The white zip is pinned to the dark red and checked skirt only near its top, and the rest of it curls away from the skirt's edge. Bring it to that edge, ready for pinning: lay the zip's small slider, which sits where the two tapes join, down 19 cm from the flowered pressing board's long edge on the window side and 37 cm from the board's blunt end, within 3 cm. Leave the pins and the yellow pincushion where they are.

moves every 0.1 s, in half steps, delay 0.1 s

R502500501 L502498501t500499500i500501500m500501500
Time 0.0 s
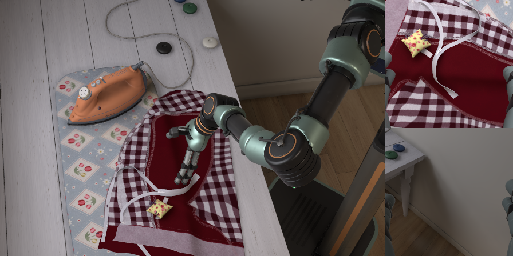C553 R632847675446543572563465569126t500425646i512574647m488574647e738813607 L521865501457590496476493597126t500575645i512426647m488426647e578775442

L501504498500502500500t500491500i500509500m500509500
L502514496498508499500t500488500i500512500m500512500
L501526492497512497500t500489500i500511500m500511500
L502534490497514497500t500492500i500511500m500511500
L500542489495518496500t500493500i500511500m500511500
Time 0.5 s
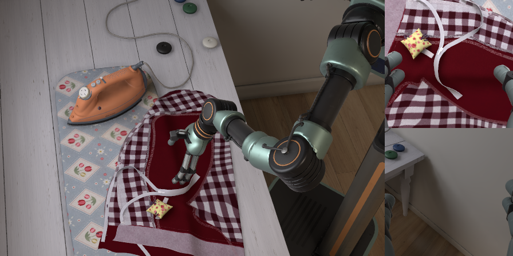C553 R632847675446543572563465569126t500425646i512574647m488574647e738813607 L520869500459591497482495598107t500563646i512439647m488439647e582779442

L500542489495518496500t500494500i500511500m500511500
L501546492495518496500t500494500i500511500m500511500
L501546492493518497500t500494500i500511500m500511500
L499546491493520497500t500493500i500511500m500511500
L499548491493520495500t500492500i500511500m500511500
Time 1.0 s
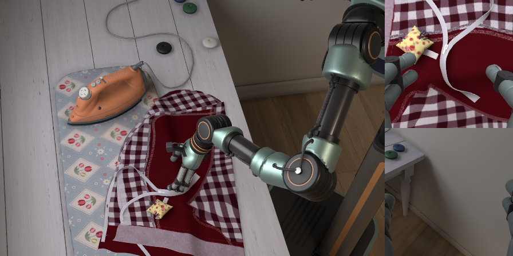C553 R632847675446543572563465569126t500425646i512574647m488574647e738813607 L520882497462592499499500600081t500553646i512456647m488456647e593796444

L500546494493518495500t500491500i500512500m500512500
L502538496495514496500t500491500i500512500m500512500
L501526498496512498500t500491500i500512500m500512500
L501520498496508498500t500490500i500506500m500506500
L501512498498504499500t500489500i500505500m500505500
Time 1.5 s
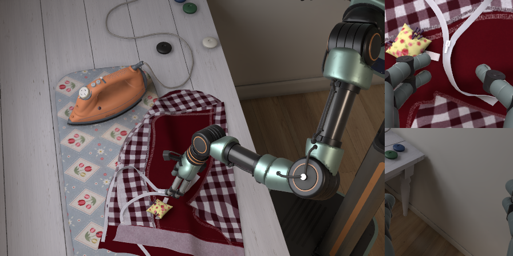C553 R632847675446543572563465569126t500425646i512574647m488574647e738813607 L520892496465594500513505599051t500540646i512472647m488472647e598807450

L501504498498502499500t500488500
Lt500496499i500505499m500505499
Lt500486496i500512497m500512497
Lt500495499i500503499m500503499
Lt500487497i500507498m500507498
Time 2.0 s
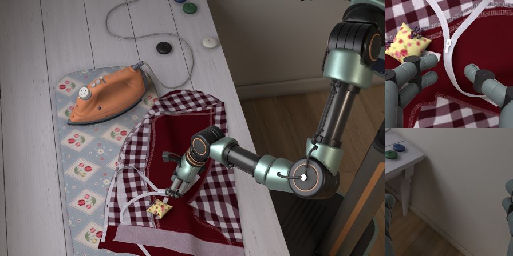C553 R632847675446543572563465569126t500425646i512574647m488574647e738813607 L520893496466594500514506599026t500524644i512481645m488481645e599809452

Lt500502501i500494501m500494501
L502496501
Lt500506502
Li500497501m500497501
hold
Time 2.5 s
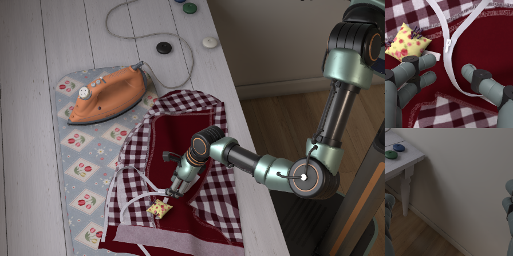C553 R632847675446543572563465569126t500425646i512574647m488574647e738813607 L520893496466594500514506599031t500525645i512476646m488476646e599808451

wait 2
L498502499
L498506499500498500500
L498510499500496500500
L498510499500496500500
L496508498500496500500
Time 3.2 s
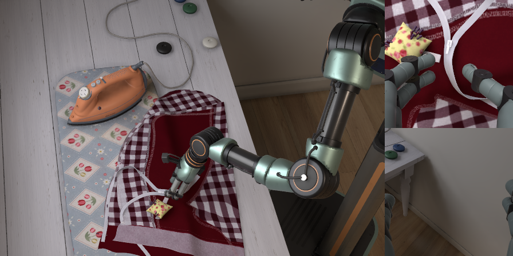C553 R632847675446543572563465569126t500425646i512574647m488574647e738813607 L520895495466594499513506599032t500525645i512476647m488476647e599810453

L496508498
L498510499500496500500
L497510501
L497508501500496500500
L498508499
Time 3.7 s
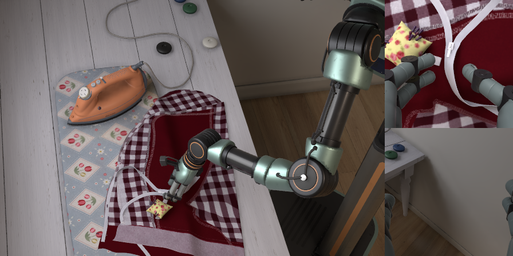C553 R632847675446543572563465569126t500425646i512574647m488574647e738813607 L519898495466594498510505599032t500525645i512476647m488476647e600813455

L500508500502496501500
L500510500
L500510500
L500510500
L502510501
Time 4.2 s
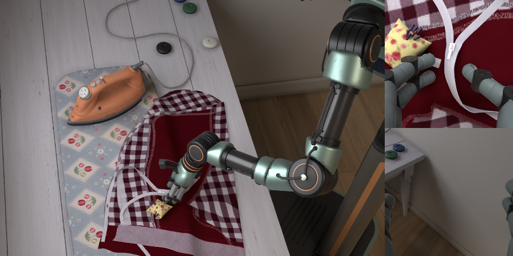C553 R632847675446543572563465569126t500425646i512574647m488574647e738813607 L518901495466594498507505600032t500525645i512476647m488476647e600815458

L502510501
L502498501
hold
hold
hold
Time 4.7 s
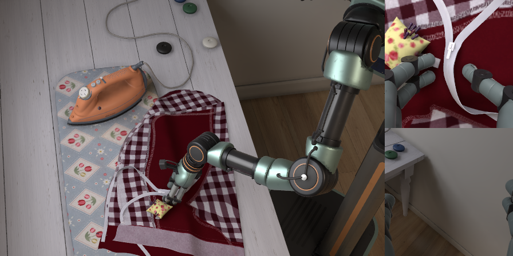C553 R632847675446543572563465569126t500425646i512574647m488574647e738813607 L518901495466594498507505600032t500525645i512476647m488476647e601816458

hold
hold
L501494498
L501490498
L500492500
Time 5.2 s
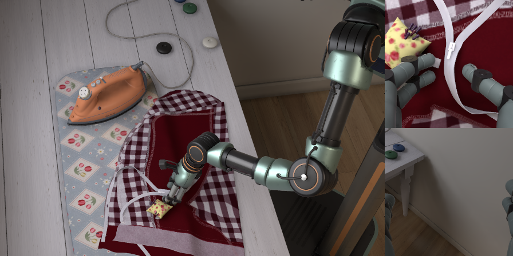C553 R632847675446543572563465569126t500425646i512574647m488574647e738813607 L518901495466594498507505600032t500525645i512476647m488476647e601815458

hold
hold
Lt500495500i500505500m500505500
hold
L502498501t500495500i500505500m500505500
Lt500495500i500505500m500505500
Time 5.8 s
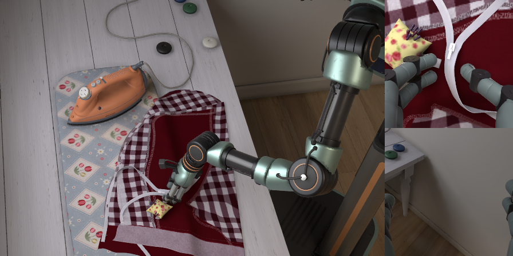C553 R632847675446543572563465569126t500425646i512574647m488574647e738813607 L518900495466594498507505600025t500522645i512479647m488479647e600815457

Lt500495500i500505500m500505500
Lt500495500i500505500m500505500
Lt500495500i500505500m500505500
Lt500495500i500505500m500505500
Lt500495500i500505500m500505500
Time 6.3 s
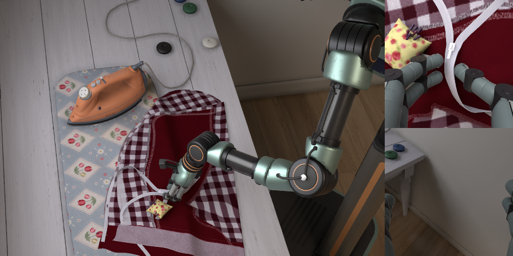C553 R632847675446543572563465569126t500425646i512574647m488574647e738813607 L518900495466594498507505600011t500514645i512486647m488486647e600815457

Lt500495500i500505500m500505500
Lt500495500i500505500m500505500
Lt500495500i500506500m500506500
L500494500t500495500i500506500m500506500
L502486501t500495500i500506500m500506500
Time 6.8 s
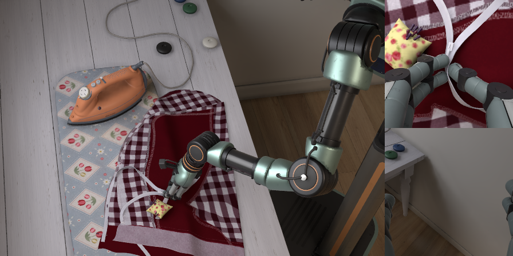C553 R632847675446543572563465569126t500425646i512574647m488574647e738813607 L518900495466594498507505600000t500507645i512493647m488493647e601815457

L501478503t500498499i500502499m500503499
L497474507t500486493i500512494m500513494
L493476512t500474485i500521489m500522489
L493480512t500468478i500526485m500527484
L495484511t500470479i500523486
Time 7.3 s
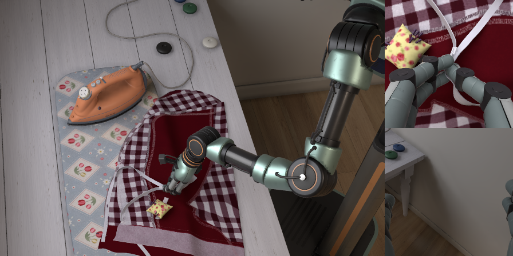C553 R632847675446543572563465569126t500425646i512574647m488574647e738813607 L518895496466594498507505600000t500505646i512498646m488495648e599813456

hold
hold
hold
hold
hold
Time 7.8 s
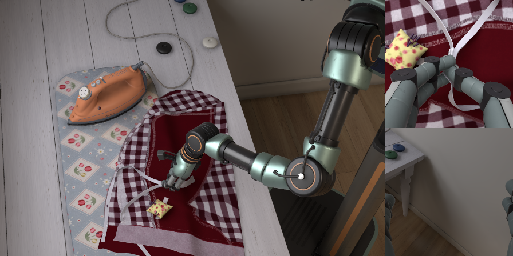C553 R632847675446543572563465569126t500425646i512574647m488574647e738813607 L517894498466594498507505600000t500503645i512499646m488497647e598813456

Lt500471480i500522487
hold
hold
hold
hold
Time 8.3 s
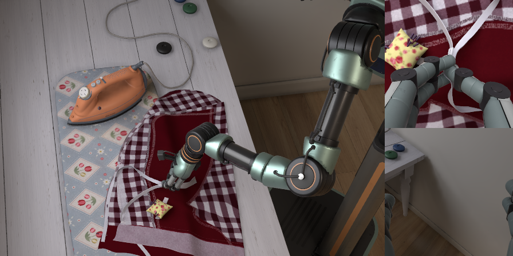C553 R632847675446543572563465569126t500425646i512574647m488574647e738813607 L517894498466594498507505600000t500503645i512499646m488497647e598813456

hold
hold
hold
hold
hold
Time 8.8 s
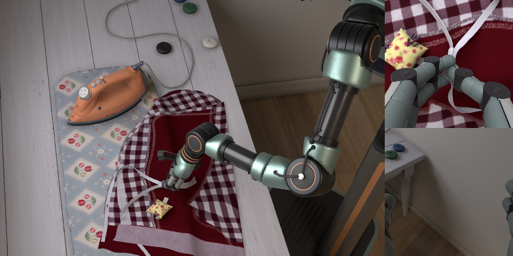C553 R632847675446543572563465569126t500425646i512574647m488574647e738813607 L517894498466594498507505600000t500503645i512499646m488497647e598813456

hold
hold
hold
hold
hold
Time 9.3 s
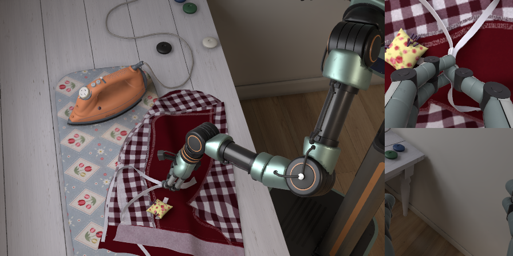C553 R632847675446543572563465569126t500425646i512574647m488574647e738813607 L517894498466594498507505600000t500503645i512499646m488497647e598813456

L499498502500498500500
L494498515502492501500
L490500529506486500500
L485500541512478498500
L484498545513472499500
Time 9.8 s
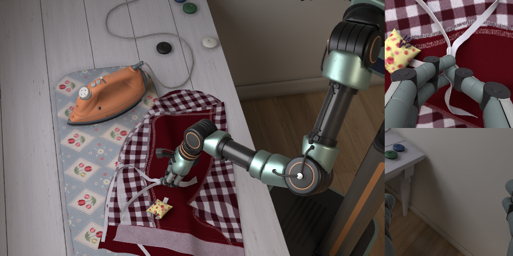C553 R632847675446543572563465569126t500425646i512574647m488574647e738813607 L515894501466594499500502600000t500503645i512499646m488497647e598815459

L484498543515470500500
L486500540516470498500
L485498537516470498500
L484498534515470500500
L483498532513470499500
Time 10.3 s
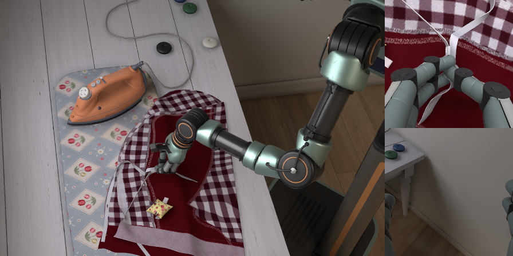C553 R632847675446543572563465569126t500425646i512574647m488574647e738813607 L511894513468595503473488596000t500503645i512499646m488497647e596822469

L481500531514470497500
L479500530515470500500
L479500530515470500500
L475498529515470500500
L472500527516470498500
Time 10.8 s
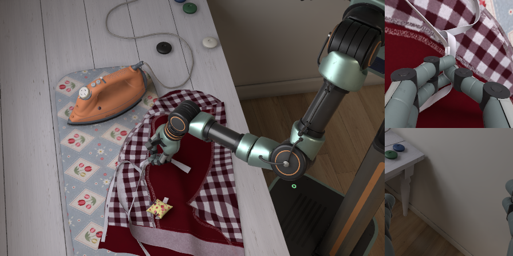C553 R632847675446543572563465569126t500425646i512574647m488574647e738813607 L505894521468594507448476582000t500503645i512499646m488498647e593826478

L468500526515472500500
L465500527513472499500
L458502528513474499500
L450504532513476499500
L452510528507486499500
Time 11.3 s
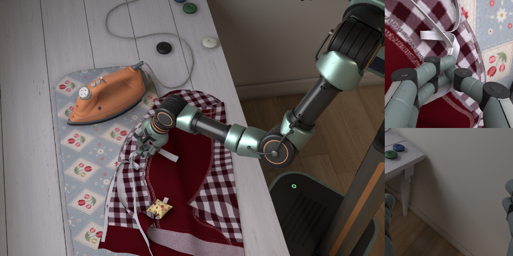C553 R632847675446543572563465569126t500425646i512574647m488574647e738813607 L495895528467594511429468562000t500502645i512500645m488498647e586827488

L458512524502494501500
L470514520
L482512512
L494506504
L500500500
